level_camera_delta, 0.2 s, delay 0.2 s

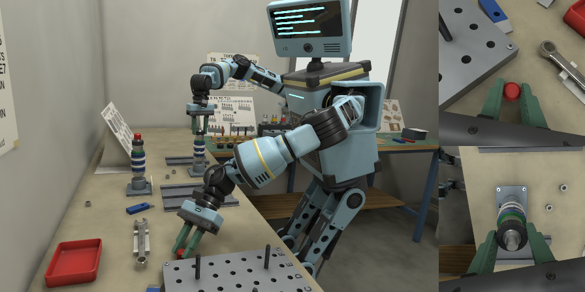R -74 269 1235, 0 100 0, -89 0 -46, 41. L -75 445 629, -42 71 -57, -80 1 60, 24. Base. Camera 463, 1 26 97, 100 -4 0

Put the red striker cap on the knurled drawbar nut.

R500500501500569500492 L500500501500500500485 B500500500
